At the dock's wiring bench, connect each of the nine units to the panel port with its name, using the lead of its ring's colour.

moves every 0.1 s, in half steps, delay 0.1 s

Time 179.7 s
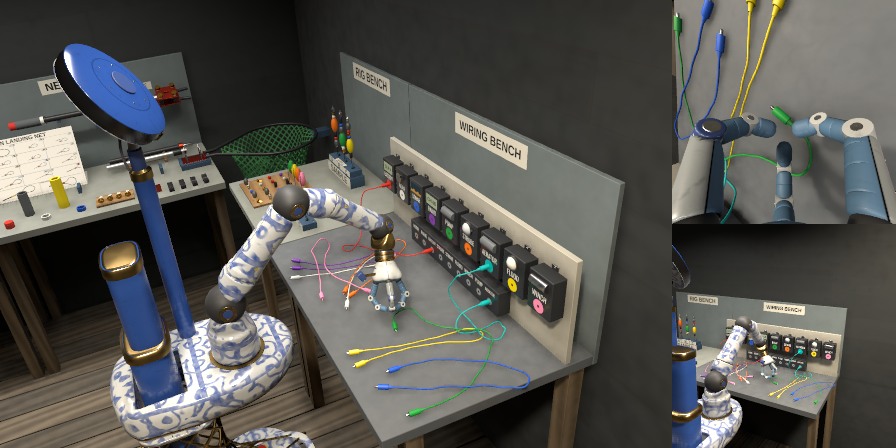C529 R514767587503585447495553584021t500482632i516509632m484510632e454669585

hold
hold
R502504496
R504508492
R507516488
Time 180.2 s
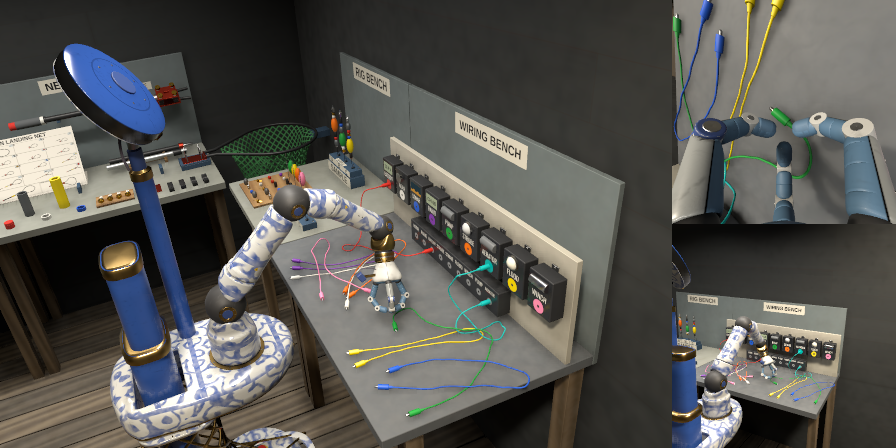C529 R514768586503585447495553584021t500482632i516509632m484510632e454669585

R507522488
R506526490
R504526494
R500522498
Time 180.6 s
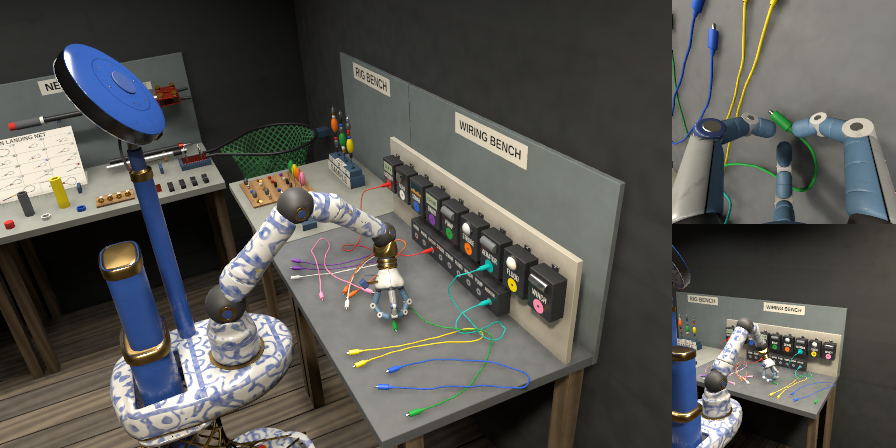C529 R516773584503585447494553584021t500482632i516509632m484510632e457672585

R500516500
R500510500
R500506500
hold
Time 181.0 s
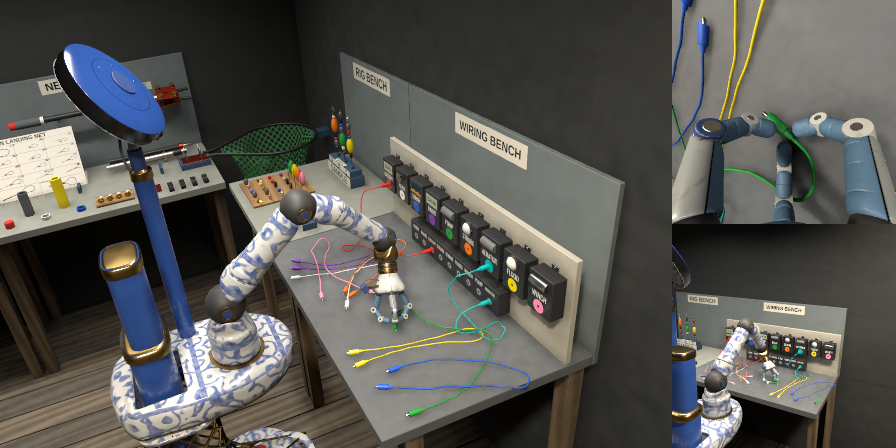C529 R516776584503585447494553584021t500482632i516509632m484510632e458673585

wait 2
R502500498
R504500496
R504504496
R502506498
